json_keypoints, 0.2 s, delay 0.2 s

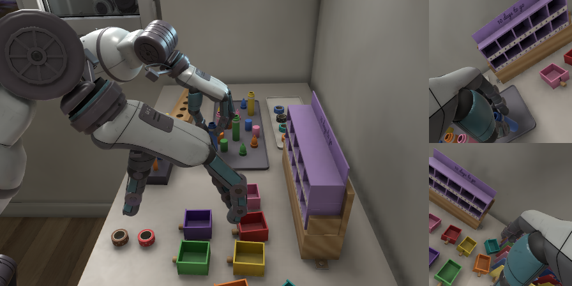R 684 -155 228, 0 0 -100, 100 0 0, 119, tips 21 -14 152, 30 130 154, 6 130 155. L 709 259 104, 3 0 -100, -100 1 -3, 12, tips 22 -39 153, 34 -69 154, 10 -74 155. Base. Camera 752 -498 554, -4 83 -55, 100 2 -4
{"right": {"points": [684.4, -154.8, 348.0, 614.8, -154.7, 228.0, 753.8, -154.7, 227.9], "thumb": [21.3, -13.5, 151.9], "index": [30.0, 129.5, 153.6], "middle": [5.7, 130.2, 154.5]}, "left": {"points": [706.4, 258.3, 224.3, 693.4, 258.7, 104.0, 725.5, 258.5, 104.8], "thumb": [21.8, -38.7, 153.1], "index": [33.6, -68.8, 153.8], "middle": [9.6, -73.8, 154.9]}, "base": [0.0, 0.0, 0.000]}

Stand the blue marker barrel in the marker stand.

{"right": {"points": [683.8, -154.0, 348.2, 614.2, -154.0, 228.2, 753.2, -154.0, 228.2]}, "left": {"points": [662.6, 337.8, 262.2, 655.1, 337.7, 142.0, 675.1, 337.8, 142.4], "thumb": [21.9, -50.0, 150.1], "index": [32.6, -64.8, 152.9], "middle": [8.4, -65.7, 152.0]}, "base": [0.0, 0.1, 0.000]}
